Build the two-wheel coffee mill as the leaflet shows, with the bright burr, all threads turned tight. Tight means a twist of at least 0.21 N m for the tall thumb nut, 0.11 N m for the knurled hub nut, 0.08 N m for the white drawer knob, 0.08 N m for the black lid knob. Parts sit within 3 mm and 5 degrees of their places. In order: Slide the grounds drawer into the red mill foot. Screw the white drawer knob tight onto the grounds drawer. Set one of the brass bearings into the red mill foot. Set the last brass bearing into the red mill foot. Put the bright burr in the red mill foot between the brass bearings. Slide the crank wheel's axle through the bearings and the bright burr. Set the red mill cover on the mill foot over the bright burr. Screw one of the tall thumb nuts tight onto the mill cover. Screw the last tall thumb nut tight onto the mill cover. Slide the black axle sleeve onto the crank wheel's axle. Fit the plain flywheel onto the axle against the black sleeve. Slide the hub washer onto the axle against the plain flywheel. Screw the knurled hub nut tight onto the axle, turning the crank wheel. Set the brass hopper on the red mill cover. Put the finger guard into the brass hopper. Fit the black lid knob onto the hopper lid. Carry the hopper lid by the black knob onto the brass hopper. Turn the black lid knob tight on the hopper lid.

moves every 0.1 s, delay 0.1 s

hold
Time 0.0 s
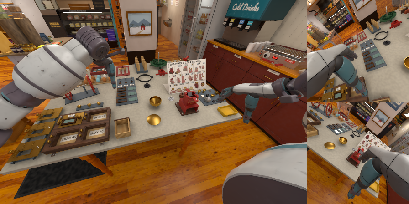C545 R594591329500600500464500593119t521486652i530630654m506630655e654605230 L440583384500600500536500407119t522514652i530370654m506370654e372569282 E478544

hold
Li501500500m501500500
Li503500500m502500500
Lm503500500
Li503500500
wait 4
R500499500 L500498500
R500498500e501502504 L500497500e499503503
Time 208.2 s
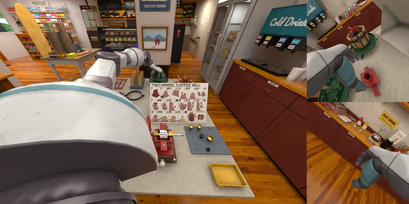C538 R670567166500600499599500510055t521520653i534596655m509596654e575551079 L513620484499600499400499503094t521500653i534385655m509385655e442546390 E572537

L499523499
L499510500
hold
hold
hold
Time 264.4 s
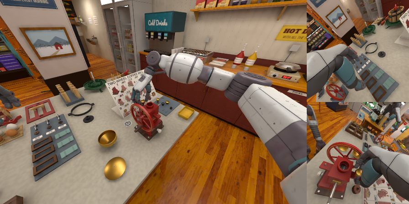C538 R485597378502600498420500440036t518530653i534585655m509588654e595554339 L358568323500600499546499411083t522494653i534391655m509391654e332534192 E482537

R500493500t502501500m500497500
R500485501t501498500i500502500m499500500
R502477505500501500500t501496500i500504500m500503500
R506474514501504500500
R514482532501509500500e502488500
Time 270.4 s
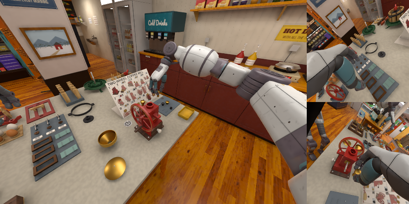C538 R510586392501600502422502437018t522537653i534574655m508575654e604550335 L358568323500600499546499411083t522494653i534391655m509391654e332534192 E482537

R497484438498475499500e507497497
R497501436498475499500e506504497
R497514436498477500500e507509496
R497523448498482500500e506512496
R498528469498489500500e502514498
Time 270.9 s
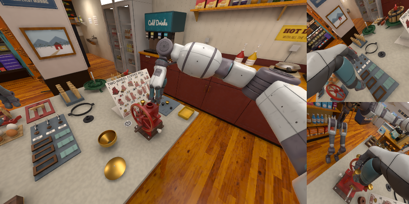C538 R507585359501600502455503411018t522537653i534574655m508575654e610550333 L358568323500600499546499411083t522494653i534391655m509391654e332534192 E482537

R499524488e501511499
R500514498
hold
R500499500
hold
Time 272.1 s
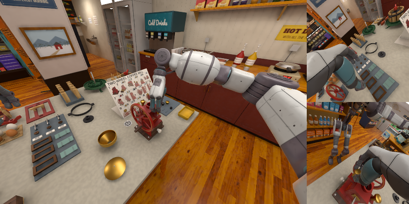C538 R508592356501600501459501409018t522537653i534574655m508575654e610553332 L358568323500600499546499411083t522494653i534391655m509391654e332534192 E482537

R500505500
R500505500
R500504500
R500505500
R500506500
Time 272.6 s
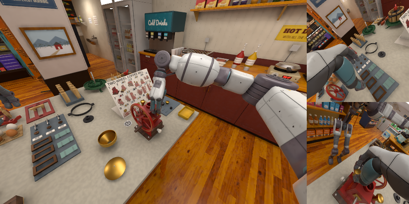C538 R508594356501600501459501409018t522537653i534574655m508575654e610554332 L358568323500600499546499411083t522494653i534391655m509391654e332534192 E482537

R500505500499500500500
R500500500500500500500
R500500500500500500500
hold
hold
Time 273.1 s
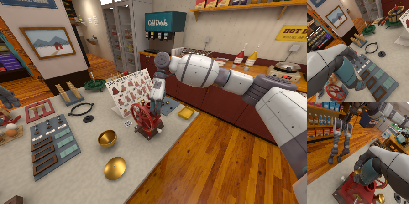C538 R507595356501600501459501409017t521537653i534574654m508575654e610554332 L358568323500600499546499411083t522494653i534391655m509391654e332534192 E482537

hold
Rt500518495m500491497
hold
R500500499500514500500
R500500499500535500500
R501500499500549500500e543496474
R501501500500553500500t501516496i498493498m500492497
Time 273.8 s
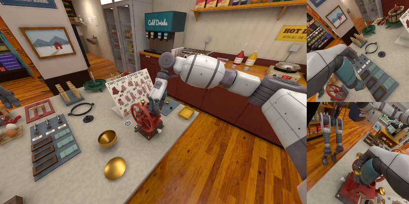C538 R507595356502600500428502431017t520537653i534574654m509576655e619554326 L358568323500600499546499411083t522494653i534391655m509391654e332534192 E482537

R501500500500539501500t501507498i499497499m500496498
R500500500500520501500t501500500i501500500m500499500
R500501500t501499500i501500500m500499500
R500501500500500500500t501499500i500501500m500500499
R501501500500486500500t501499500m500501500
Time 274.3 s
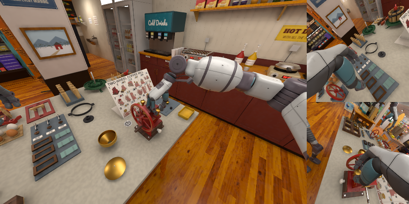C538 R507596356502600500408501461021t520535653i535575655m509577655e628553320 L358568323500600499546499411083t522494653i534391655m509391654e332534192 E482537

R501501500499469501500t501498500i499502500m500502500e476503517
R499499503497470504500t501495500i500507500m500506500
R496495507494484508500t500497500i500507500m500506499
R491495505494496507500t500499500
R486497500t500501500m500501500
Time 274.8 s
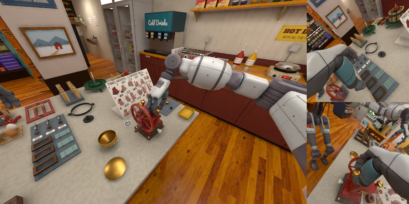C538 R507595357495600494426492433031t521531653i534582655m509583654e621555325 L358568323500600499546499411083t522494653i534391655m509391654e333534192 E482537

R497500487499500501500
R516500474t500502500e523497485
R530500480t503506499e530495480
R532499500t506510499e522496485
R513499524e499500501
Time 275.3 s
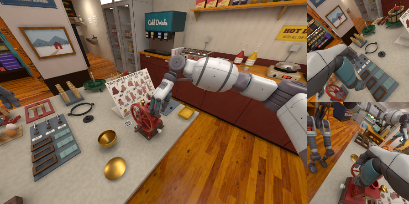C538 R512594352493600493426490433030t521532653i534583655m509584655e627555321 L358567323500600499546500411083t522494653i534391655m509391654e332534192 E482537

R487501535t500501500e476502517
R468502523t500499500m500495499e469502521
R466504501m499488497e480502513
R487503479t500499500i498495499e502500499
R514500465m500499499e524498484
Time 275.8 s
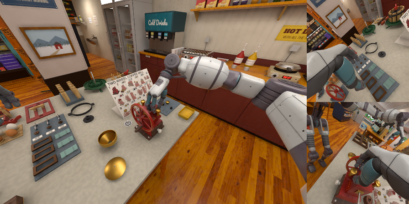C538 R504594356493599492426490433031t520531653i534583655m509582654e620556326 L358568323500600499546499411083t522494653i534391655m509391654e333534191 E482537

R532497477m500501500
R533499499t507508500
R513500524i500501500
R485502536t500501500
R467502524e470501521
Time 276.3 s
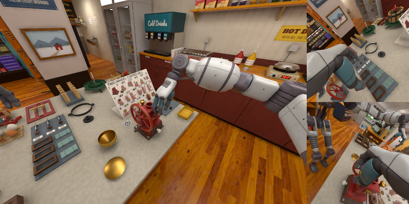C538 R511594358492599493427489433035t522533653i533583655m511593656e623557324 L358567324499600499546500411083t522494653i534391655m509391654e332534193 E482537

R466503502m498489498e478499515
R488502478i499495499e502498499
R515499464m500499500e524498484
R533498477i500499500m500501500e532497478
R533500499t508508499e522498484
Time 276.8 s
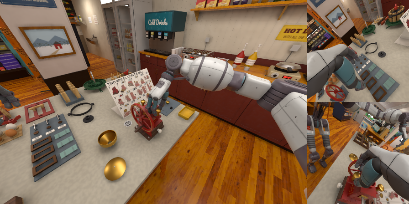C538 R509594351493600493426490433033t519529654i534583654m509583654e625556322 L358568323500600499546499411083t522494653i534391655m509391654e332534192 E482537

R512500524e499499501
R485502536t501501500
R467502524
R466503502m498488498
R488502478m499495499
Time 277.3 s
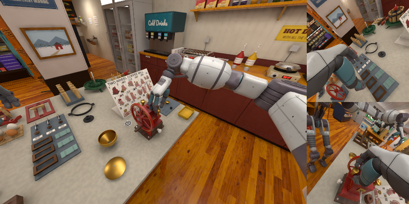C538 R507594360492599492427489433033t522533653i534586655m509585655e621556326 L358568323500600499546499411083t522494653i534391655m509391654e333534192 E482537

R515499465m500499500e524496484
R532498477e531494479
R533499499t507508499e521496485
R512500524m500501500e499500501
R485501536t500501500e476501517
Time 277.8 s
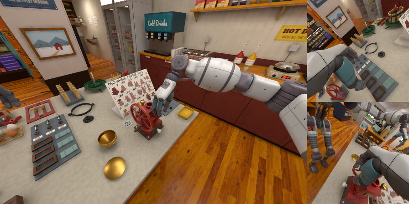C538 R514594354492599494426490433030t522532653i534583655m509583654e626556322 L358567324499600499546500411083t522494653i534391655m509391654e332534193 E482537

R467503524
R466503502m498489498
R478504488m500496499
R491499489m500499500
Rm500501500
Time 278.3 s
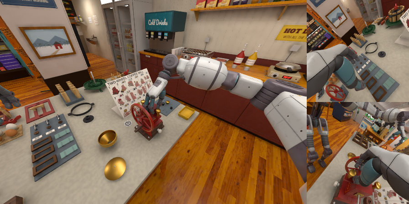C538 R502594357493599493426490433030t520531653i534583655m509581654e618557327 L358568323500600499546499411083t522494653i534391655m509391654e332534192 E482537

hold
Rm500503501
Rt503503500
hold
Rt503504499m501503500
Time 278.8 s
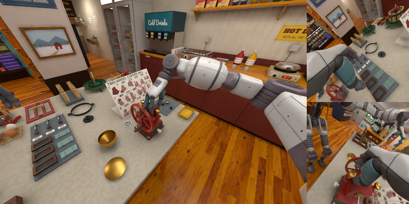C538 R502594357492599493426489433031t520531654i534583655m509582655e618557327 L358568323500600499546499411083t522494653i534391655m509391654e332534192 E482537

R503500494
R516500480t503504499m501503500
R528500474e532495479
R534499487t509508500m500503501e528494481
R525498511t508510499m499499500e510497493
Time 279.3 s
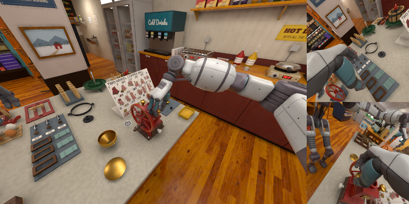C538 R511594351492599493426490433031t522533653i534583655m510585655e627556321 L358568323500600499546499411083t522494653i534391655m509391654e332534192 E482537

R500499531t501501500e486501510
R475503532t498498500e470502521
R465503514m499492498
R474504489t498498500m499491498
R501502470m500498500
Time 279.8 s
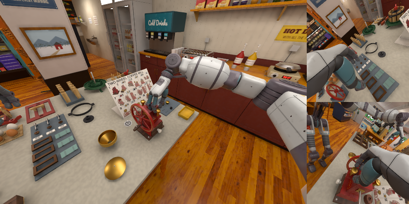C538 R504595358493599492426489433029t522534653i534584655m509583654e619556326 L358568323500600499546499411083t522494653i534391655m509391654e333534191 E482537

R525498469
R535499487t505505500m500502501e529496480
R524499512t505508500m500501500e512496492
R498500532t501502500e488499509
R474502532e470502521
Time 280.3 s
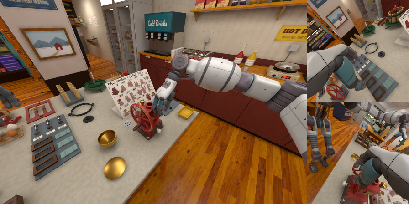C538 R513594357492599493426489433033t522534653i534583655m510591656e625556323 L358567323499600499546500411083t522494653i534391655m509391654e332534193 E482537

R465503514
R475503489m499492498
R502502469m500498500
R525498469
R534499487m500502501e528495481
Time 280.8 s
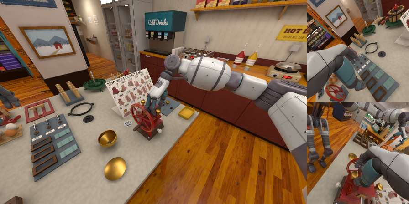C538 R508595352493600493426490433035t518527654i534583655m509582654e624556322 L358568323500600499546499411083t522494653i534391655m509391654e333534191 E482537

R524499512t505508499m500501500
R499500533t501502500
R475502532
R465503514t499499500
R475503489m499491498e489499507
